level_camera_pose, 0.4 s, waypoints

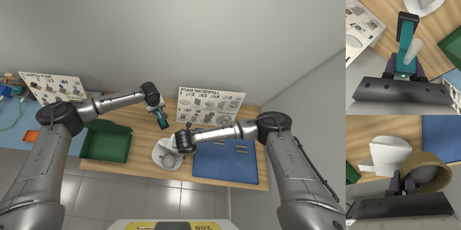R 48 738 104, 0 100 0, 99 0 -17, 10. L -88 684 295, 8 99 -6, -91 5 -42, 32. Base. Head 0 69. Camera 981, 0 93 36, 100 0 0
R512684276500600500599500483010 L478671324508599494409505458032 B500500500 E500500

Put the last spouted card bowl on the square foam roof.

R496684282499600500598500480007 L478671324508599494409505458000
